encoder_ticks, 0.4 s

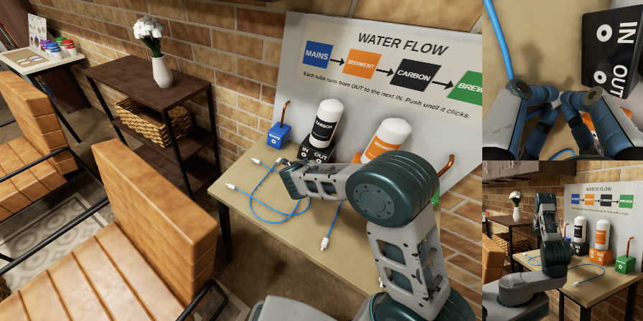R joints 24 -86 32 110 47 17 98, 609 181 30, 70 -17 -70, 31 -80 51, 11, tips 0 -20 157, 9 0 157, 0 9 157, -22 0 157. Torso joints 503. Base. Camera 12 201 656, 62 32 -72, 46 -89 0
2323,1065,2412,3299,2578,2240,3161,11,0,-20,157,9,0,157,0,9,157,-22,0,157,503,0,0,2048

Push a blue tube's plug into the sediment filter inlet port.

2372,1029,2310,3368,2580,2238,3118,0,0,-12,153,-6,0,149,0,-6,148,-8,0,150,503,0,0,2048
